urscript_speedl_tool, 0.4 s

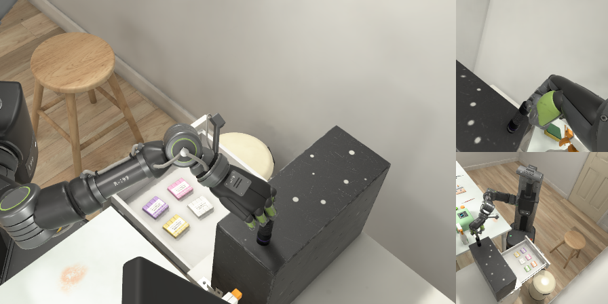R 136 975 650, 37 93 7, 78 -27 -57, 0, tips 23 45 77, 21 53 110, 6 50 71, -12 46 64, -27 44 58. Camera 1497, 5 78 63, 100 -7 0

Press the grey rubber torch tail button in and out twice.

speedl(in_tool([-0.008, -0.008, 0.022, 0.00, 0.00, 0.00]), a=5)
rq_move(255)
set_thumb([0.000, 0.000, 0.000])
set_index([0.000, 0.000, 0.000])
set_middle([0.000, 0.000, 0.000])
set_ring([0.000, 0.000, 0.000])
set_little([0.000, 0.000, 0.000])
